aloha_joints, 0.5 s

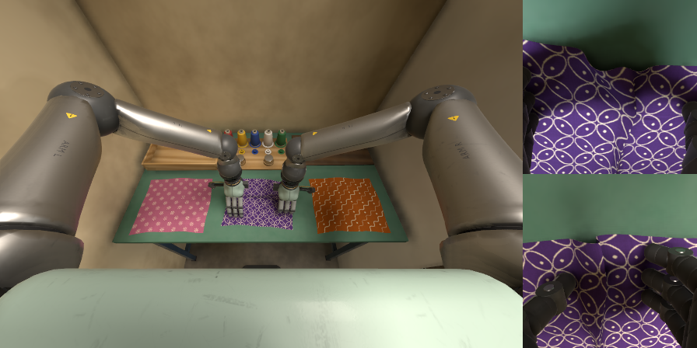R joints 91 21 -124 105 -56 -7 -6, 441 -100 818, -1 1 -100, -100 4 1, 59, tips 0 -40 145, 23 38 146, 0 36 147, -23 36 147. L joints 92 20 -126 102 -55 -5 -12, 456 102 817, 0 -1 -100, 100 -4 0, 126, tips 0 76 145, 23 -74 146, 0 -74 146, -23 -74 147. Torso joints 781. Base. Head 0 56. Camera 124 0 1498, 56 0 -83, 0 -100 0
[1.602, 0.344, -2.195, 1.779, -0.956, -0.087, -0.216, 1.00, 0.000, 0.076, 0.145, 0.023, -0.074, 0.146, 0.000, -0.074, 0.146, -0.023, -0.074, 0.147, 1.584, 0.362, -2.165, 1.826, -0.986, -0.124, -0.106, 0.47, 0.000, -0.040, 0.145, 0.023, 0.038, 0.146, 0.000, 0.036, 0.147, -0.023, 0.036, 0.147, 0.781, 0.000, 0.000, 0.000, 0.001, 0.977]

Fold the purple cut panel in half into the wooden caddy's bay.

[1.600, 0.341, -2.195, 1.768, -0.957, -0.075, -0.223, 1.00, 0.000, 0.077, 0.144, 0.023, -0.074, 0.146, 0.000, -0.074, 0.146, -0.023, -0.074, 0.147, 1.579, 0.361, -2.169, 1.827, -0.982, -0.134, -0.106, 0.21, 0.000, -0.020, 0.142, 0.023, 0.027, 0.145, 0.000, 0.025, 0.145, -0.023, 0.025, 0.145, 0.780, 0.000, 0.000, 0.000, 0.001, 0.977]
